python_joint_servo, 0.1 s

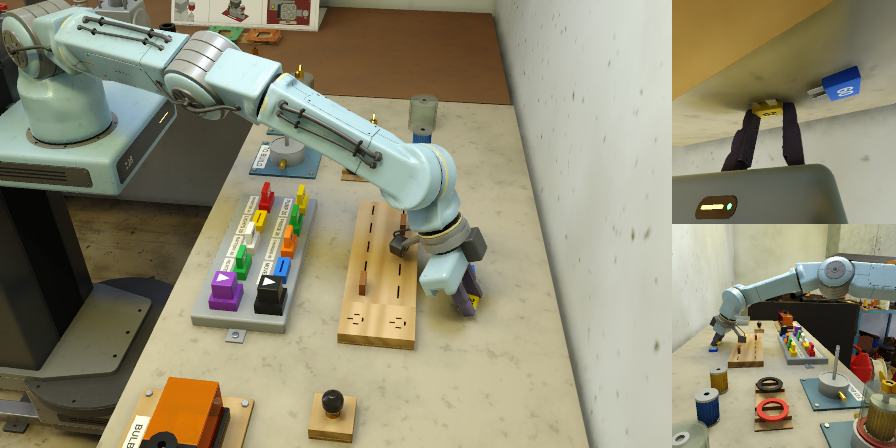R joints 31 80 27 33 -42 47 -10, 811 -323 15, 48 -15 -86, 29 96 0, 28. Torso joints 507. Camera 709 -975 620, -11 79 -61, 99 14 0
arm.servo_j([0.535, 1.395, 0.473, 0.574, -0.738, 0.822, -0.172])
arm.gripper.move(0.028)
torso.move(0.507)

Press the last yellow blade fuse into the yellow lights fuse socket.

arm.gripper.move(0.000)
